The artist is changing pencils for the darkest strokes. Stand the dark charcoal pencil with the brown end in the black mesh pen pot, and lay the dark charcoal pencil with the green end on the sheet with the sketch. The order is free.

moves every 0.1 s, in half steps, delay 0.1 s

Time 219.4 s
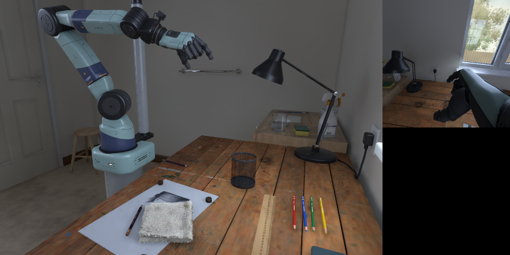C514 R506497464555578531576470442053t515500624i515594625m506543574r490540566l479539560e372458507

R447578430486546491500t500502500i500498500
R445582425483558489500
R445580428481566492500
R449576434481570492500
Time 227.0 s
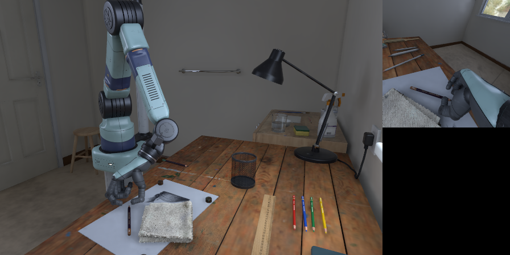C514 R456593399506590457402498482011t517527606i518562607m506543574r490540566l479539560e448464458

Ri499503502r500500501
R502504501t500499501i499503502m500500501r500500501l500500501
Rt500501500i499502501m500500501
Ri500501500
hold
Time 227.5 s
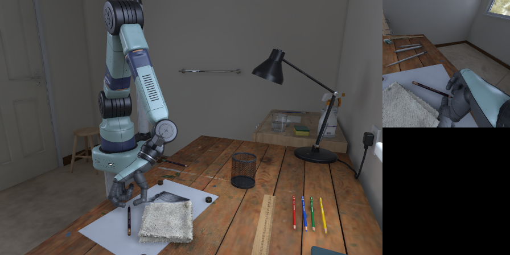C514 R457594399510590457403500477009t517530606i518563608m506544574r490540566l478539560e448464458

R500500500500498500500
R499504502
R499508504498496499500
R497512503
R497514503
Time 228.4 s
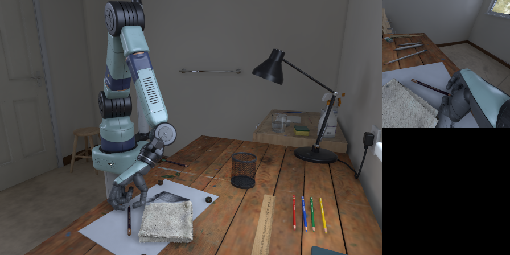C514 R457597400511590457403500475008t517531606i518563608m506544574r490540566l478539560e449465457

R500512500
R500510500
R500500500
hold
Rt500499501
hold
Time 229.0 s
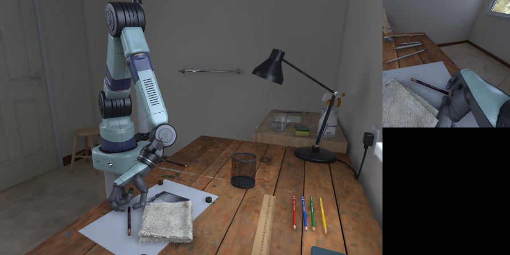C514 R457598400511590457403500475008t517531606i518564608m506544574r490540566l478539560e449466456

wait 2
Rt500504500i500495500
Rt500505500
hold
Ri501495500
R500500500i501495500
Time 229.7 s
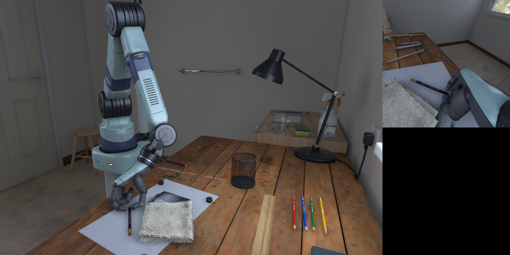C514 R457598400511590457403500475003t518534606i518560608m506544574r490540566l478539560e449466456

Rt500502500i501495500
Rt500497500i500495500
Ri500495499
Rt500500499i500499499
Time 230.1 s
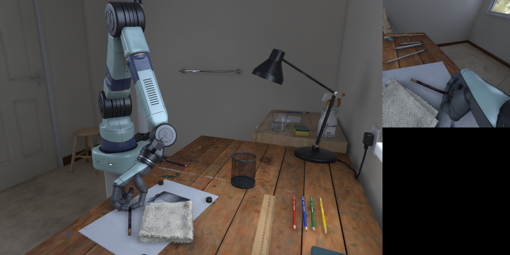C514 R457598400511590457403500476000t518535606i519554608m506544574r490540566l478539560e449466456

Rt500505498i500498498m500500498r500500498l501500498
Rt500505499m500500497r500500497
R500496500m500500497r500500497l501500497
R500490500m500500497r500500497
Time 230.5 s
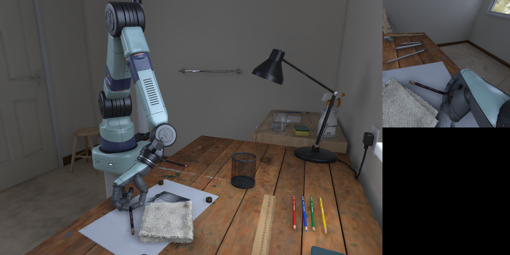C514 R457598400511590457403500476000t517535606i519553608m506544573r490540565l479539558e449466456

R500480500m500500497r500500497l500500498
R500470500m500500497r500500497l500500498
R500462500m500500497r500501498l500501498
R500460500t501504498i501497498m500500497r500501498l500501498
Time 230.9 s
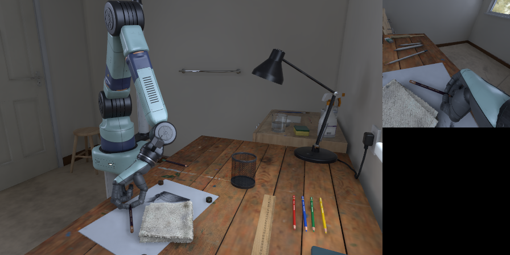C514 R457596400511590457403500475000t517535606i519553608m506544569r490540561l479539555e448464458

R500470500
Rm500500498r500501498l500501499
Ri500496498l500501499
hold
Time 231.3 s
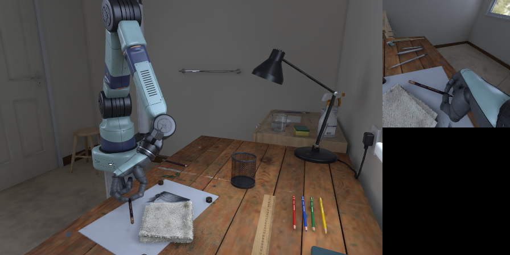C514 R457591400511590457403500475000t518535606i519553608m506544566r490541559l478541553e445461461

Rt500505498r499501499l500500499
Ri501496498m500501499
R502494501r500501499
R506476502r500501499
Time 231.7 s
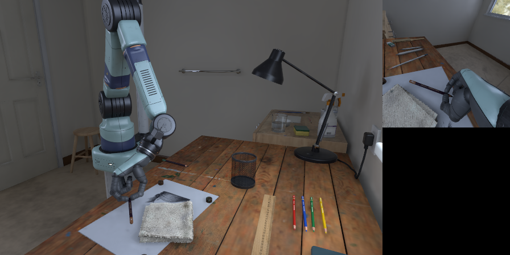C514 R457590400511590457403500476000t517535606i519553608m506544565r490542558l478541552e445461461

R516452506502498501500m500500499l500501499
R534416510503490505500i501495497r500501499
R553388518507480511500t501505497m500500499
R569376524510466522500
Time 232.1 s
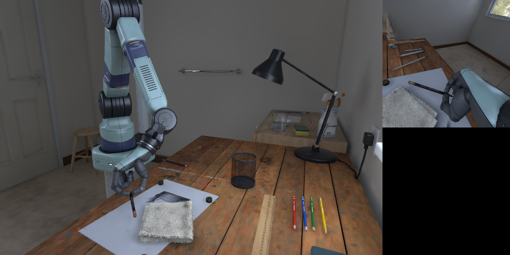C514 R458585400511590458403500475000t517536606i519553608m506545564r490543557l478542551e443459465

R576380527514452530500
R581396528515442536500t501506497
R579412527515438538500
R578426526512436539500
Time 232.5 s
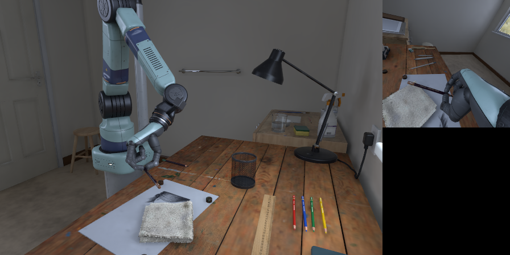C514 R469567404507593465411490455000t517536606i520553608m506545563r490543556l478542551e438452476

R576436524509434539500
R576444524506434539500
R573448525505432541500
R575454526504432539500
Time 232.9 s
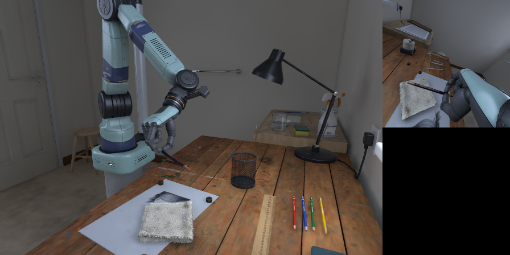C514 R480557408499596471434478428000t517536606i520553608m506545563r490543556l478542551e436450482

R575458526502432538500
R576462524500432537500
R576464524499432536500
R574468523499432536500
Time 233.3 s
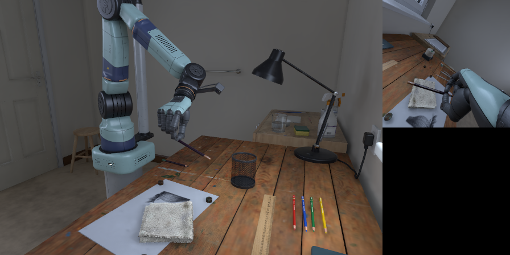C514 R491550412490595471468469410000t517536606i520553608m506545563r490543556l478542551e436449485

R575470526499432536500
R573472525497432534500
R575474526497432534500
R575476526495432535500
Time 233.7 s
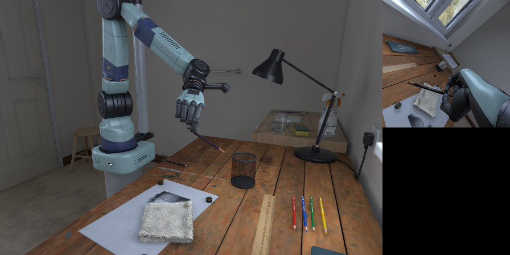C514 R501546415483592466507466406000t518536606i520553608m506545563r490543556l478542551e435448487

R573480525495432535500
R573482525493432536500
R572484523493432536500
R572488523492432538500
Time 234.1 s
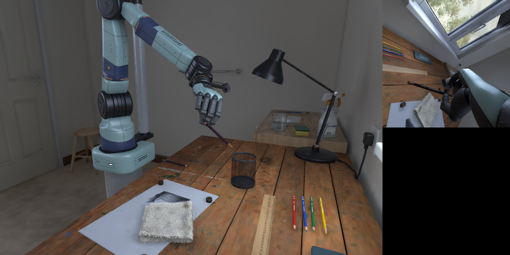C514 R512542419480588457544469416000t518536606i520553608m506545563r490543556l478542551e434448488

R570490525490432536500
R570492525488432537500
R570494525485434537500
R570498525485434537500
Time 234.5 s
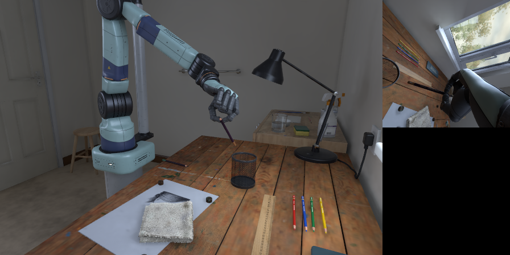C514 R523540422480582446575477438000t518536606i520553608m506545563r490543556l478542551e435448488

R570502525482436537500
R570506525481436536500
R569512524482442531500e527510481
R560524522485454524500
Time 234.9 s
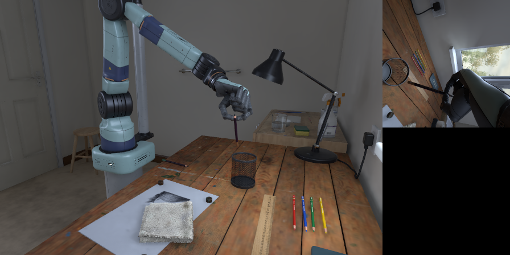C514 R534540425485573433594490468000t518536606i520553608m506545563r490543556l478542551e437449485

R548530517490470515500
R532528511
R518518507496492505500
R507508504499496502500
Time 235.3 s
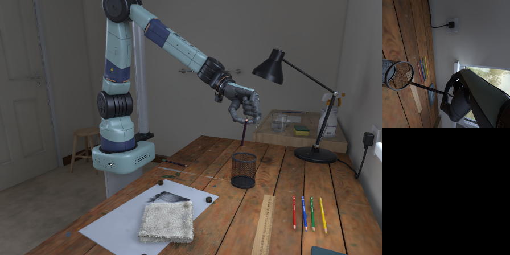C514 R542543427492567426599499488000t518536606i520553608m506545563r490543556l478542551e442451482

hold
hold
hold
R502520501
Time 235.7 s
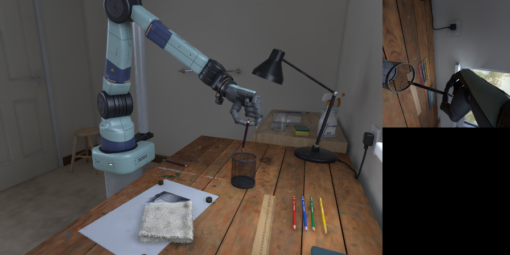C514 R543544428493567426599500490000t518536606i520553608m506545563r490543556l478542551e442451481

R503544505
R505580509
R505604512
R505612512
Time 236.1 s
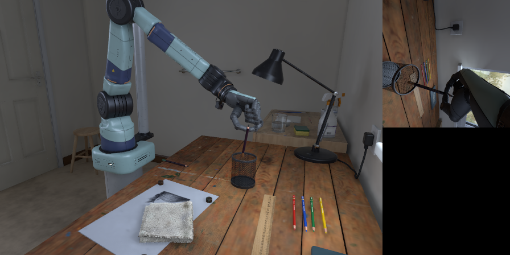C514 R543551429492567426599500490000t518536606i520553608m506545563r490543556l478542551e445453479

R504608511
R502590507
R501570506
R502544504
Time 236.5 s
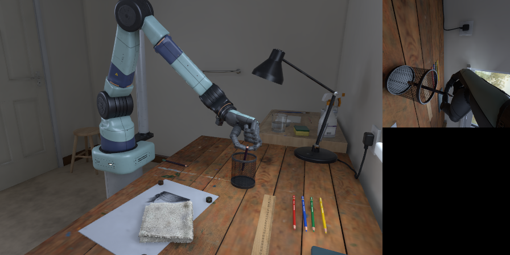C514 R544566430492567426599500490000t518536606i520553608m506545563r490543556l478542551e454459472

Rt501504498i500496498
Rt500501499i500499499
Rt500499500i500501500
Rt500496501i500504500
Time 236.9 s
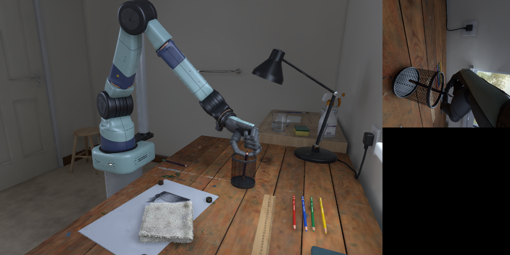C514 R544570430493567426599500490000t518535606i519553608m506545563r490543556l478542551e457461469

Rt500494501i500506500
Ri499509500m500499505r500498503l501498503
Rt500498500m500498507r500499503l500499503
Rt500500499i499504500m500498508r500498506l500499504
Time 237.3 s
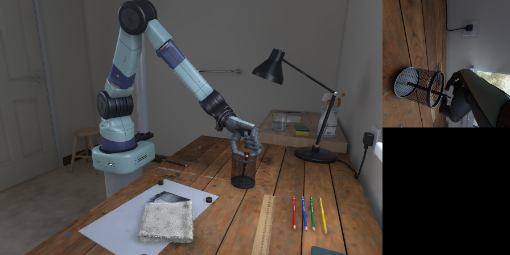C514 R544570430493567426599500490008t517530607i519561608m506544566r490542558l478541553e457461469

Rm500500506r500499504
Rr500500504
Rm500501502r500500502l500500502
Rr500500502
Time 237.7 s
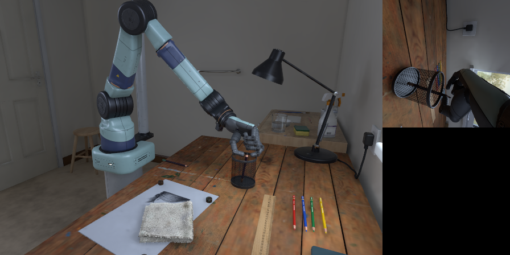C514 R544570430493567426599500490008t517530606i518563608m506543573r490541563l478540556e457461469

Rr500500502
Rr500499502l501499503
hold
R500496500l501500501
R498482506l500499500
R496466515501502498500
R484450528505510494500
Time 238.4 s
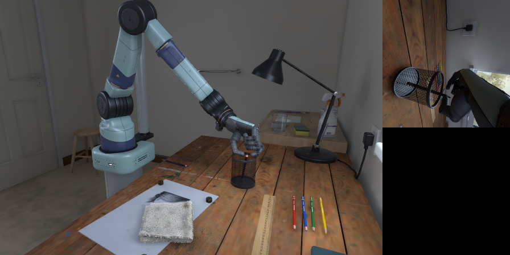C514 R544570430493567426599500490008t517530606i518563608m506544574r490540566l479540559e457461469

R472444539510518488500
R461452543516532477500
R455464541522544471500
R452480538525552464500
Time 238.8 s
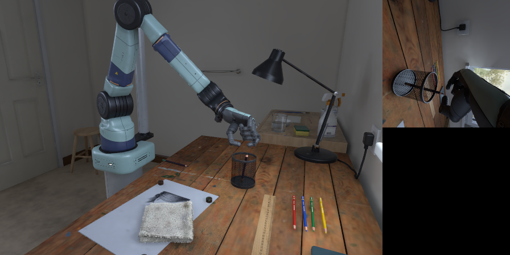C514 R541562435491570429598495483008t517530606i518563608m506544574r490540566l478539560e451456475

R451488537526556462500
R448496537525558461500
R448500537523558460500
R445506540523560460500
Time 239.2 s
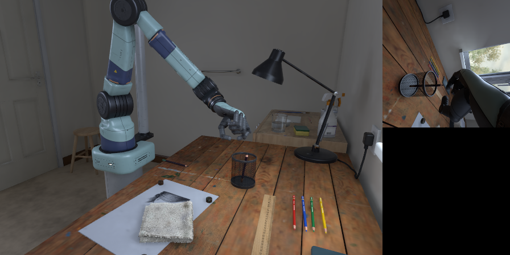C514 R534560441488581442588481456008t517530606i518563608m506544574r490540566l478539560e447453480

R444510539522560458500
R441512542521560460500
R441514542521560460500
R437518544519560461500
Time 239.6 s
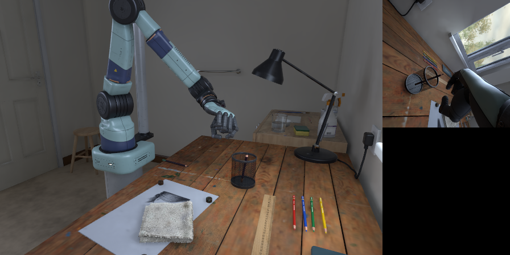C514 R525562448491589455565472430008t517530606i518563608m506544574r490540566l478539560e446452483

R436520546519562461500
R435522547518562460500
R433524549519562459500
R432526547519560459500
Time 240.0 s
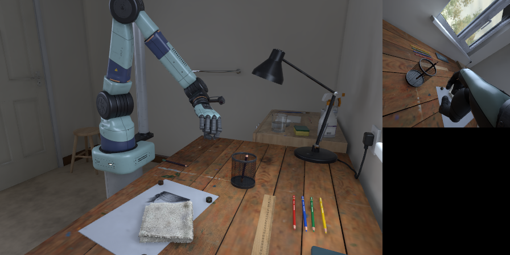C514 R516565455497594467534470411008t517530606i518563608m506544574r490540566l478539560e445451485

R431530549519560459500
R431532552519560459500
R430534553517560457500
R427538553517558457500
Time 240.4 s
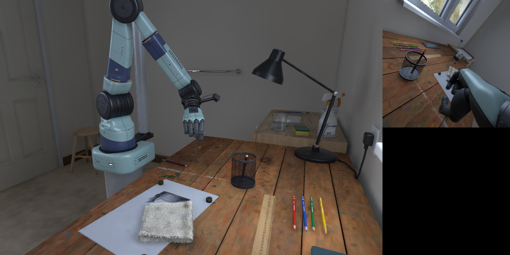C514 R507569463510596475499475403008t517530606i518563608m506544574r490540566l478539560e444450488

R425542555516558456500
R422552560514558455500
R418562564514556455500
R416576566511546462500
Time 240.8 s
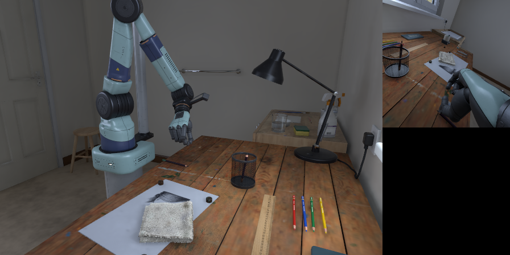C514 R497575471525594478466487407008t517530606i518563608m506544574r490540566l478539560e445450489

R420586561507534472500
R437586547506522484500
R459576531
R476552516
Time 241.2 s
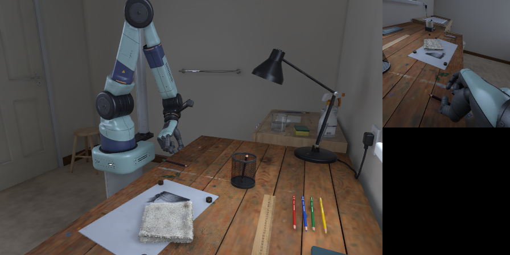C514 R485586480536590476446499416008t517530606i518563608m506544574r490540566l478539560e457455487

R491530508
R495512503500500500500
R499504502
hold
